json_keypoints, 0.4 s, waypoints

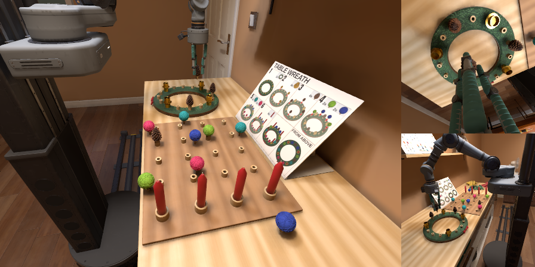R 528 311 169, 0 -1 -100, 21 -98 1, 37. Base. Camera 309 -669 457, 20 80 -56, 97 -23 3
{"arm": {"points": [528.0, 312.0, 288.9, 522.5, 339.2, 168.7, 534.4, 283.0, 169.1]}, "base": [0.0, 0.0, 0.000]}

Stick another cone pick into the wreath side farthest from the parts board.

{"arm": {"points": [479.2, 441.6, 291.2, 474.2, 467.5, 171.1, 485.5, 415.0, 171.4]}, "base": [0.0, -0.2, 0.000]}
